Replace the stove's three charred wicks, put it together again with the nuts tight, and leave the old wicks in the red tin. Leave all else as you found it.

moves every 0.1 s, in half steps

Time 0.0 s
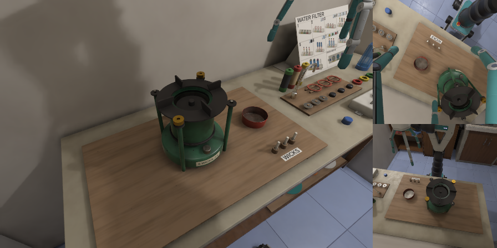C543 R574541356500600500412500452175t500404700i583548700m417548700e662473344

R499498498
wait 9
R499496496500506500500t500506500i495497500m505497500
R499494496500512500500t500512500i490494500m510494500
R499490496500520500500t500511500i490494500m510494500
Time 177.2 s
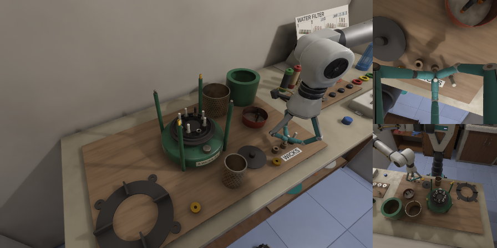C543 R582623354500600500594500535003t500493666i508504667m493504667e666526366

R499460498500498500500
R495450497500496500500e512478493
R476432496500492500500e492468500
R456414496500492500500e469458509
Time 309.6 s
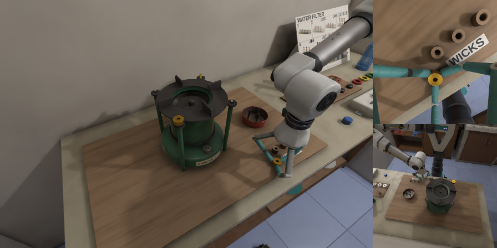C543 R570633337500600500576500435021t500484666i515509666m485509666e638517373

hold
hold
R499490498t500510495
R499480498500498500500
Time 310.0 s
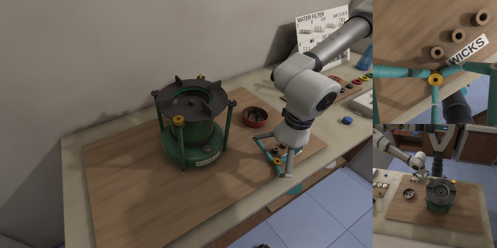C543 R570633337500600500576500435021t500485665i515509666m485509666e638517373

R496466499500484500500
R496456501500470500500
R490444506500458500500
R485434511500456500500e519464488
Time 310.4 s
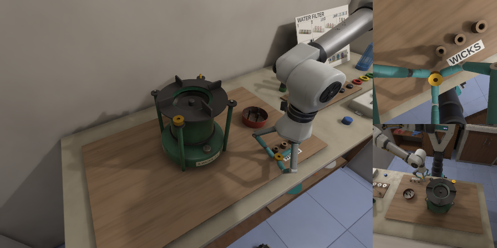C543 R570626338500600500585500447021t500485666i515509666m485509666e640513372

R480428514500454500500
R480426516500454500500
R480426514500454498500
R480426516500454500500
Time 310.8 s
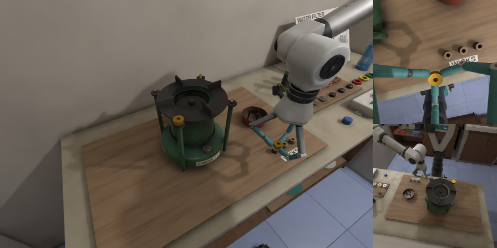C543 R566614341500600500596500472021t500485666i515509666m485509666e642507370

R480426516500454500500
R480426516500454500500e513476489
R480426516500454500500e509472488
R477426517500454500500e507476489
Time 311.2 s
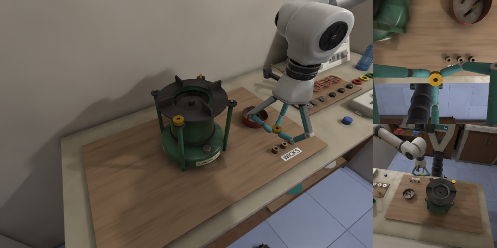C543 R563601344500600500600500500021t500485666i515509666m485509666e644502368

R477428517500454500500
R475428521500454500500
R472432522500454500500
R469432526500454498500
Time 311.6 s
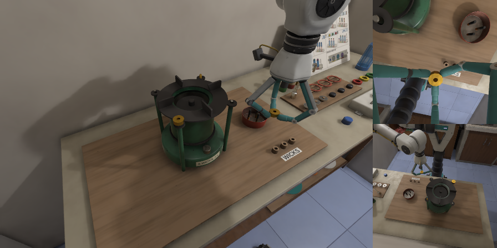C543 R559589348500600500596500527021t500485666i515509666m485509666e643499367

R465436527502454500500
R462440530502454500500
R457452535500454500500
R453462542500454500500e467494502
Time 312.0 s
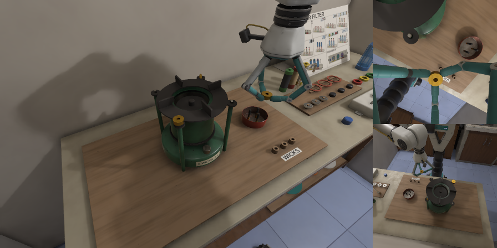C543 R553579353500600500585500553021t500485666i515509666m485509666e640497367

R448472547500454500500e462500505
R445476549502454500500
R444478546502454500500
R444482546502454500500
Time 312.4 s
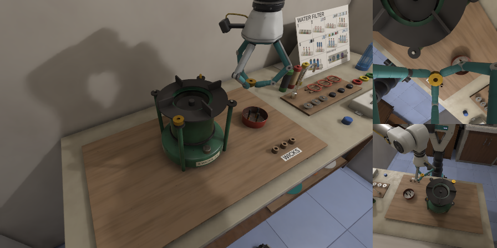C543 R543575362500600500567500574021t500485666i515509666m485509666e632497368

R443482548500454500500
R445484549500454500500
R445486549500454500500t500509496i485493492
R443490548502454500500
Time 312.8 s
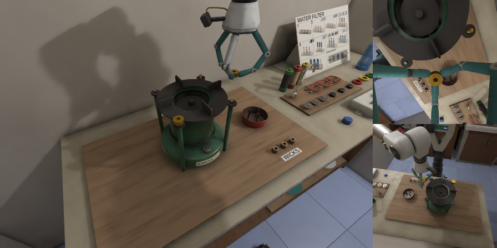C543 R534572371500600499544500590021t500484666i515509666m485509666e622499369

R443492548502454500500e447510500
R443494548502454500500
R445496549502456500500
R446498547502454500500
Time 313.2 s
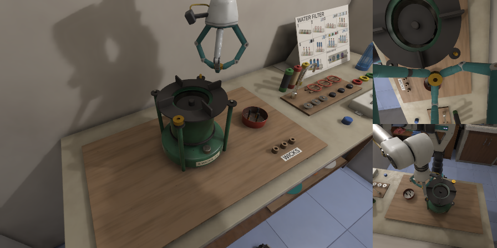C543 R524572380501600500518500598021t500484666i515509666m485508666e612501369

R451500544502454500500
R456500537502454500500
R467500525502454500500
R477498517500456502500
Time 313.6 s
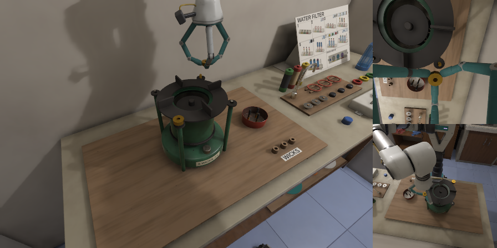C543 R516572387501600500491500600021t500484666i515509666m485508666e603504368

R488498507501470502500i487492492m514492492
R493498503
R499498498502496500500
hold
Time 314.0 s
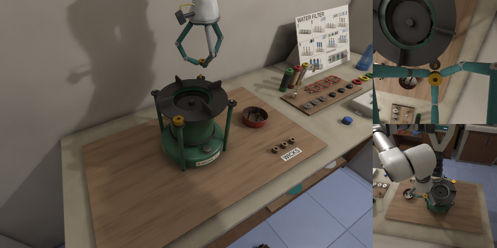C543 R515572389500600500478500597021t500484666i515509666m485508666e602505368

hold
R499498498
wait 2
R492508492
R487518487
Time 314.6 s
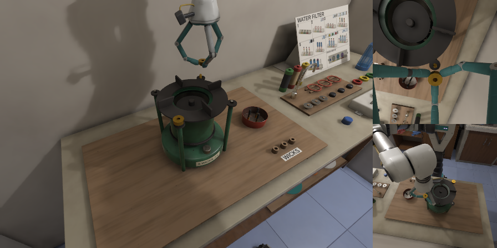C543 R514572389500600500478500597021t500484666i515509666m485508666e602505368

R489528487
R494532492
R499526496
R499518496
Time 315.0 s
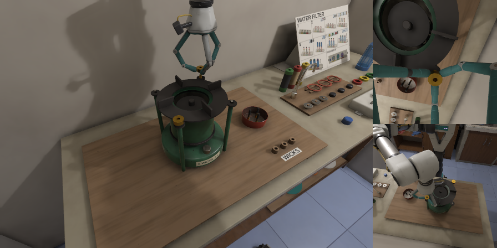C543 R513578387500600500478500597021t500484666i515509666m485508666e601508369

R499512496
R499510496
R500508498
R500508498
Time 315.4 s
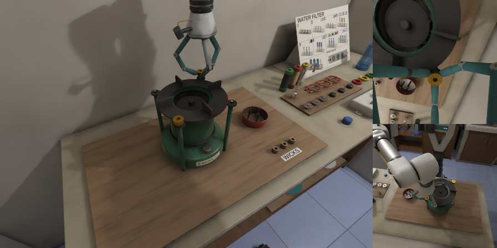C543 R513580387500600500478500597021t500484666i515509666m485508666e601509369

hold
hold
hold
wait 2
R499498498500546500500t500511494i485491491m515491491e497494497
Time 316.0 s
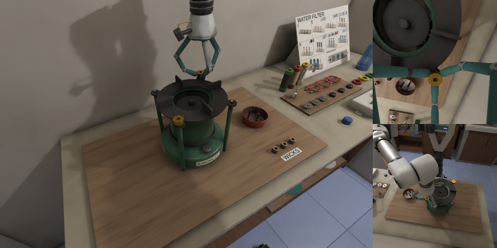C543 R513581387500600500478500597021t500484666i515509666m485508666e601509369

R499498498500592500500
R499498498500626500500m515491491
R499498498500634500500
R500498498500638500500e497486495
